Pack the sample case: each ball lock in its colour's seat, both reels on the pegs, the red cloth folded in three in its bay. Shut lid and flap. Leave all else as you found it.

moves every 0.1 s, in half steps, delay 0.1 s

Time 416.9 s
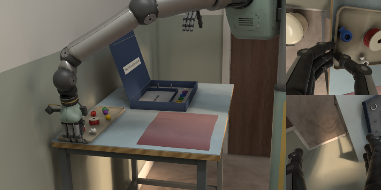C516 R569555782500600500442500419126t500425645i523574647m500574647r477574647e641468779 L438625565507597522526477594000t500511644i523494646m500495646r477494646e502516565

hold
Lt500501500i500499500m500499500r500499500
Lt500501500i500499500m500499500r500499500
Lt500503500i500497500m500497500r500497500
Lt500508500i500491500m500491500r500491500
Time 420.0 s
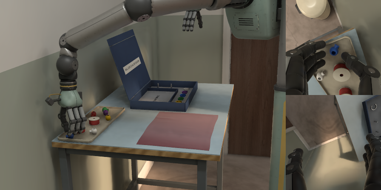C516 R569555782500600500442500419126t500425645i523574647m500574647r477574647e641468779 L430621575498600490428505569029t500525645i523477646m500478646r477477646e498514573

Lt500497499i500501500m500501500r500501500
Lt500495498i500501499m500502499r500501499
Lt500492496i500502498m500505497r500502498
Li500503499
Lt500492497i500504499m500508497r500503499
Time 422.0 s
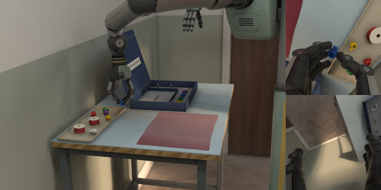C516 R569555782500600500442500419126t500425645i523574647m500574647r477574647e641468778 L477608625503600496401502484015t500515644i523488645m500482647r477489644e500509566

L593496596502446499500e471492576
L593496596500446497500e473492584
L594496595499446496500e476492589
L593496593499446496500e480498599
L590496593500446497500e488508598
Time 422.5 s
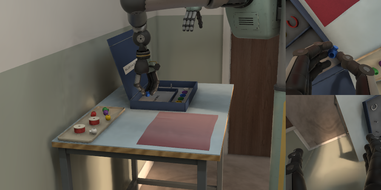C516 R569555782500600500442500419126t500425645i523574647m500574647r477574647e641467779 L502608653506600498421503438015t500515644i523489645m500482647r477489644e493509587

L591496594500446497500e494516601
L591496594500446497500e501504613
L593498593499446496500e508498613
L591496594500446497500e517506611
L585500589500448497500
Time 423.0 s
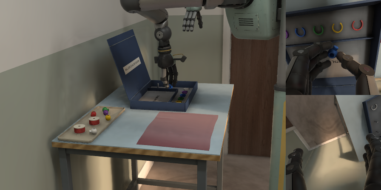C516 R569555782500600500442500419126t500425645i523574647m500574647r477574647e641468778 L527607679509600501461505408015t500515644i523489645m500482647r477489644e492510617

L573514573500456497500
L551530549500468497500
L527542527502482499500
L510544507
L502526499
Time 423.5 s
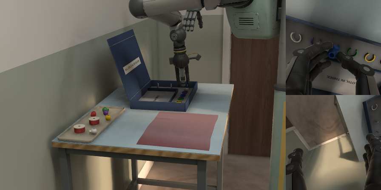C516 R569556782500600500442500419126t500425645i523574647m500574647r477574647e641467779 L544612697510599504494505400015t500515644i523489645m500482647r477489644e499518637

L500506497t500494498m500512496
hold
hold
hold
hold
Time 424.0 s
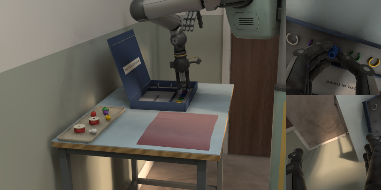C516 R569555782500600500442500419126t500425645i523574647m500574647r477574647e641467779 L544617698510599505495505400015t500515644i523489645m500482647r477489644e499520637

L499500496
L498500494
hold
hold
hold
L495510496
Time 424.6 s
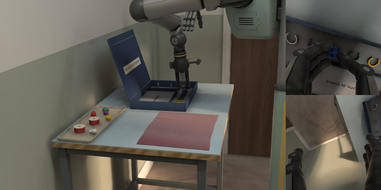C516 R569555782500600500442500419126t500425645i523574647m500574647r477574647e641467779 L544617697510599505495505400015t500515644i523489645m500482647r477489644e499520637

L489520495
L492518496
L499510498t500495499m500509497
L502506499t500498500m500503499
L503508498t500501500m500499500
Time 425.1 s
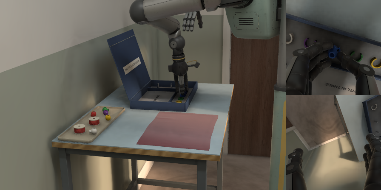C516 R569555782500600500442500419126t500425645i523574647m500574647r477574647e641467779 L542621697510599505495505400016t500516644i523489645m500482647r477489644e499523636

Li500499500r500499500
L500500497t500501499i500498500m500499500r500498500
Lm500499500
Lt500501500i500498500m500499500r500498500
Lt500501500
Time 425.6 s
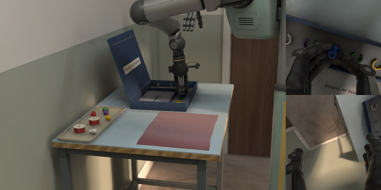C516 R569555782500600500442500419126t500425645i523574647m500574647r477574647e641467779 L542622697510599505495505400019t500517644i523488645m500480647r477488644e499523636

hold
Lm500501500
Lt500501500i500497501r500498501
Lt500502500i500496501r500496501
Lr500496502
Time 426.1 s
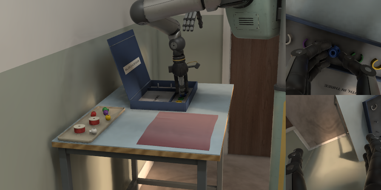C516 R569555782500600500442500419126t500425645i523574647m500574647r477574647e641467779 L542622697510599505495505400020t500518644i523486645m500480647r477486645e499523636

Li500497501r500496501
Lt500502501i500497501r500497501
Lt500502501i500496501m500499500r500497501
L500498497
L498478497i500498500r500498500e495484496
L492452493500502500500r500499500e491466494
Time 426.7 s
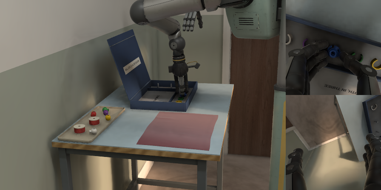C516 R569555782500600500442500419126t500425645i523574647m500574647r477574647e641467779 L542622697510599505495505400023t500521645i523481647m500480647r477481647e499523636

L472436476502514499500t500504500i500497500m500497500r500496500e482450471
L449432453502530499500t500507500i500494500m500494500r500494500e472444438
L425446431502544499500
L413470418504556499500
L409488413504560499500
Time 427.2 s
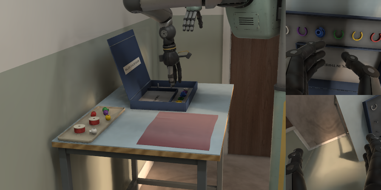C516 R569555782500600499442500419126t500425645i523574647m500574647r477574647e641467779 L529606686511599504469507405034t500527645i523475647m500475647r477475647e494511623

L407496414503562498500
L407500414505562496500e497478411
L407504414506562498500m500500499e503478419
L407506414506562498500e505486429
L407506414506560498500e508488440
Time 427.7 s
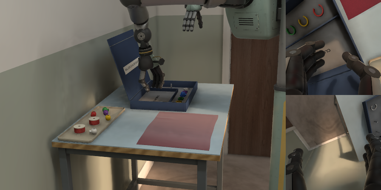C516 R569555782500600500442500419126t500425645i523574647m500574647r477574647e641468779 L503606662515599501422512438036t500528645i523474647m500474647r477474647e492505596

L407506414506560498500e510486456
L406508415506562498500
L407512414506564498500
L407516414506564498500
L411520419505560496500
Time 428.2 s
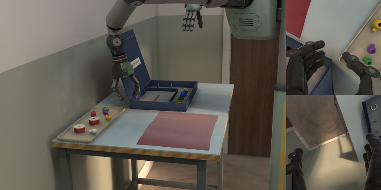C516 R569555782500600500442500419126t500425645i523574647m500574647r477574647e641468778 L477609638518598498402517492036t500528645i523474647m500474646r477474647e494502582

L417522424506556495500
L435520438506546498500e495516511
L453514455504534499500
L477506475503520500500
hold
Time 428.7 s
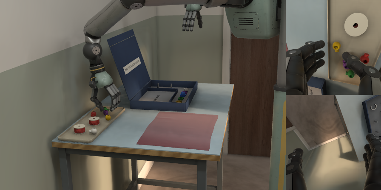C516 R569555782500600500442500419126t500425645i523574647m500574647r477574647e641467779 L459614621520598496408520533036t500528645i523474647m500474646r477474647e494504583

L502498499
L503498500498500501500
hold
hold
hold
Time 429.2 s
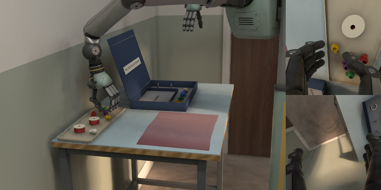C516 R569555782500600500442500419126t500425645i523574647m500574647r477574647e641467779 L459614621519598495408519535036t500528645i523474647m500474646r477474647e494504584

L503498500
L506498501
hold
L503498500
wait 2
L504518499t500496500i500503500m500502500r500503500
L504536499500498500500t500494500i500506500m500506500r500505500
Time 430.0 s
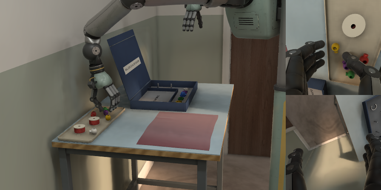C516 R569555782500600500442500419126t500425645i523574647m500574647r477574647e641467779 L459614621519598495408519535036t500528645i523474647m500474646r477474647e494504584

L503538500t500491500i500509500m500509500r500509500
L503530500t500489500i500511500m500511500r500510500
L503516500t500497499i500501500m500501500r500501500
Lt500493498i500503499m500502499r500503499
Lt500500499i500502500m500499500r500503500
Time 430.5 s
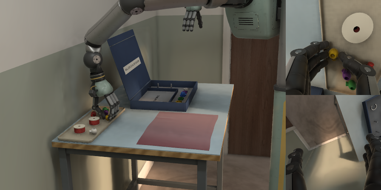C516 R569555782500600500442500419126t500425645i523574647m500574647r477574647e641467779 L459623621519598495408519534018t500518645i523484647m500483647r477483647e494509586

Lt500499500i500501500r500501500
L502498499t500497499i500502500m500503500r500502500
Lt500493498i500502499m500505499r500502499
Lt500496499i500501499m500503499r500501499
Lt500496499i500501499m500504499r500501499
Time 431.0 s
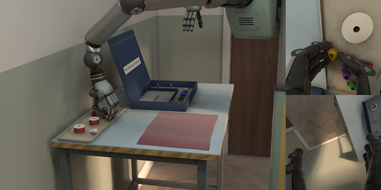C516 R569555782500600500442500419126t500425645i523574647m500574647r477574647e641467779 L459623621519598495408519534017t500517644i523485646m500482647r477485646e494509586

Li500501500r500501500
hold
Lm500505499
hold
Lt500496499i500501500r500501500
L502496499m500506498
L498476501
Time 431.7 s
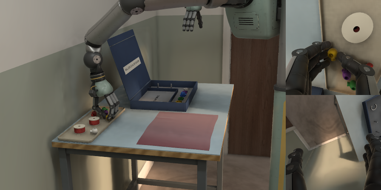C516 R569555782500600500442500419126t500425645i523574647m500574647r477574647e641467779 L459623621519598495408519534016t500515644i523487646m500481647r477487646e494509586

L496450505t500495499i500501500m500507498r500501500
L522436523500518500500
L559438543500542500500
L591458560500558500500t500494498i500501500m500508498r500501500
L610482566500564500500i500502500r500502500
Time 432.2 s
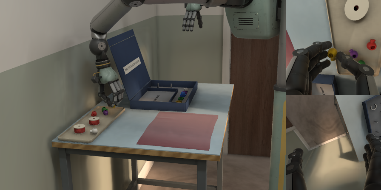C516 R569555782500600500442500419126t500425645i523574647m500574647r477574647e641467779 L467610628517598492417519552016t500515645i523488646m500481647r477488646e494502584

L617494568499566498500t500493497m500509497r500502499
L618496570500568497500i500502499
L618498570502568499500m500510497
L620498569502568499500t500493498r500501500
L618496567502566499500e500496604
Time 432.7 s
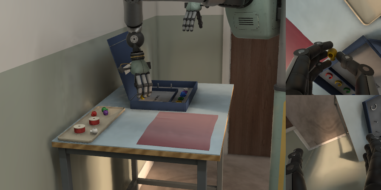C516 R569555782500600500442500419126t500425645i523574647m500574647r477574647e641467779 L498609647508598483465519592015t500514644i523490645m500481647r477490645e492500595

L617496568502566499500e505492615
L617496568500568500500m500511497
L616498567500568500500t500493497i500501500
L595510555500556497500t500492497
L571526540500542497500m500512496r500501500
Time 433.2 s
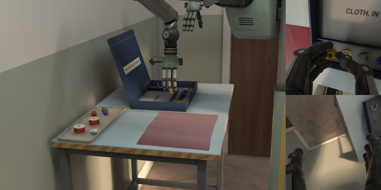C516 R569555782500600500442500419126t500425645i523574647m500574647r477574647e641467779 L529609666496598481527519594015t500514644i523491645m500481648r477491645e495499627

L540540520502524499500i500501500
L516548505
L503532498
hold
L500500497
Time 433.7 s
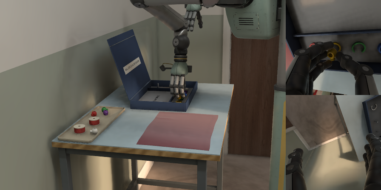C516 R569555782500600500442500419126t500425645i523574647m500574647r477574647e641467779 L537618671494598482541519589015t500514644i523492645m500481648r477492645e499507640

hold
hold
hold
hold
L498498497
hold
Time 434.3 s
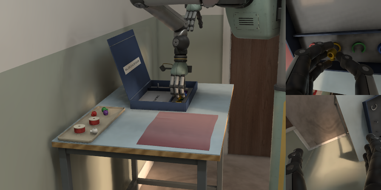C516 R569555782500600500442500419126t500425645i523574647m500574647r477574647e641467779 L537618671494598482541518589015t500514644i523492645m500481648r477492645e499507640

L499500496
hold
hold
L504504499m500513495r500501499
L508510501t500494498m500510497r500501500
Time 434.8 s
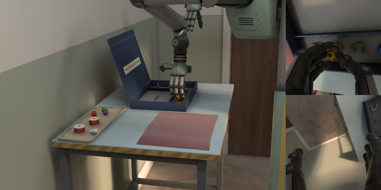C516 R569555782500600500442500419126t500425645i523574647m500574647r477574647e641467779 L536618670494598482541518589015t500514644i523492645m500481648r477492645e499507640

L506514501t500498499m500503499r500501500
L502514499t500501500m500499500r500499500
L500508497i500499500r500498500
Lt500501500i500498500m500499500
Lt500501500r500497500
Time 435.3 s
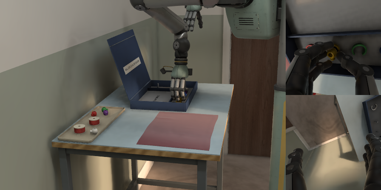C516 R569555782500600500442500419126t500425645i523574647m500574647r477574647e641467779 L537621671494598482541519589018t500515645i523492645m500479648r477491645e500509641

Lt500503499i500496500m500497499r500496500
Lt500504499i500496500
Lt500503500i500495501m500498500r500495501
Li500495501m500501500r500495501
Lt500504501i500494502m500501500r500493502
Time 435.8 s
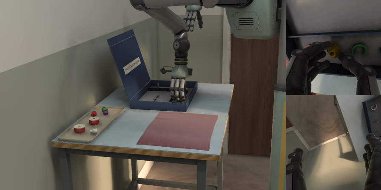C516 R569555782500600500442500419126t500425645i523574647m500574647r477574647e641467779 L537621671494598482541519589024t500518644i523486645m500477647r477486645e500509641

Li500495501m500502499r500495501
L501478502i500496501m500502500r500496501
Re494498499 L501450504e500460500
L477440485502482503500t500504500i500495500m500498500r500495500
L444446457508458507500t500506500i500493500m500495500r500494500
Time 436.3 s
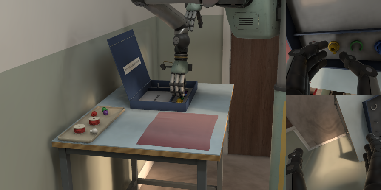C516 R569555782500600500442500419126t500425645i523574647m500574647r477574647e641467779 L537614672494598483540518590025t500521645i523481647m500479647r477480647e500505641

L416470433511440509500
L401494419511432509500t500504500
L396506412510428510500r500498500
L397508414511428512500
L393508422513428511500e508502365
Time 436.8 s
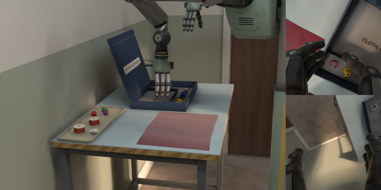C516 R569555782500600500442500419126t500425645i523574647m500574647r477574647e641467778 L512610652494599489480510597035t500527645i523474647m500474647r477474647e492500607

L388506431513426511500e516504387
L378506448511426509500
L372508467511428505500e513526443
L367508478512428503500
L368508483512430503500
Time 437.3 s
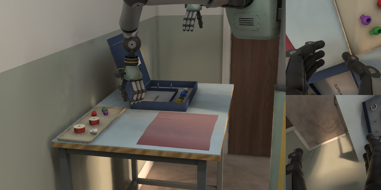C516 R569555782500600500442500419126t500425645i523574647m500574647r477574647e641467778 L479612637494600496421497562036t500527645i523474647m500474647r477474647e495503579

L371506486514430505500
L377506488512432506500
L400504489509446506500
L430502492508462504500
L464500494504480502500
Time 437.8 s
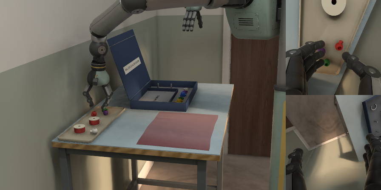C516 R569555782500600500442500419126t500425645i523574647m500574647r477574647e641467778 L446614633491600502401491506036t500528645i523474647m500474647r477474647e495508581

L489496498501494502500
hold
L503498500
L503500500t500499500i500501500m500502500r500501500
L504514502505504496500t500496500i500504500m500504500r500504500
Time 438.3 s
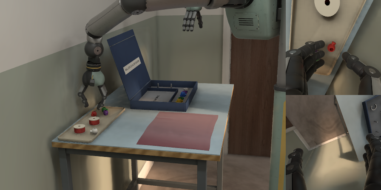C516 R569555782500600500442500419126t500425645i523574647m500574647r477574647e641467778 L443614633491600503400491500036t500528645i523474647m500474647r477474647e495509582

L504530502511508492500t500496499i500502499m500503499r500502499
L503536500510508493500t500499500i500501500r500501500
L503532500t500497500i500503500m500504500r500503500
L504518502t500494500i500506500m500507500r500506500
Lt500491500i500509500m500510500r500510500
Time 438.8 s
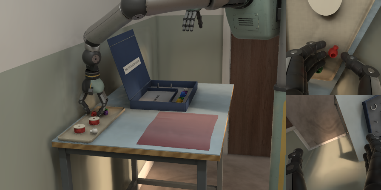C516 R569555782500600500442500419126t500425645i523574647m500574647r477574647e641467778 L444623634495599509400495504028t500524645i523477646m500478647r477477647e494513583

L503498500t500493500i500510500m500505500r500510500
Li500504500m500505500r500505500
Lt500501500i500504500m500500499r500504500
Lt500496499i500500499m500504499r500500499
Lt500492497i500502499m500506498r500502499
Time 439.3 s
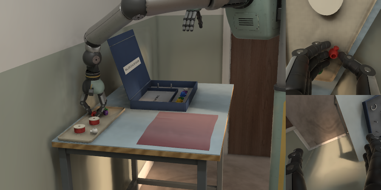C516 R569555782500600500442500419126t500425645i523574647m500574647r477574647e641467778 L444623634495599509400495504018t500519645i523486646m500483647r477487647e494513583

Lt500488496i500503499m500507498r500503499
L503498500t500490496r500503499
L504498502i500503499m500509497r500503499
Lt500492497m500511496
hold
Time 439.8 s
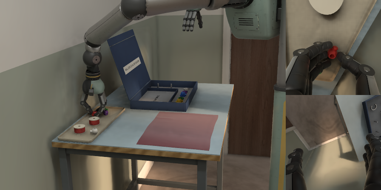C516 R569555782500600500442500419126t500425645i523574647m500574647r477574647e641467778 L444623634495599509400495504015t500515644i523490645m500482647r477490645e494513583

hold
L505470496e501484494
L514442495500496500500e503468480
L547434503500478500500e508468464
L585442515500460500500
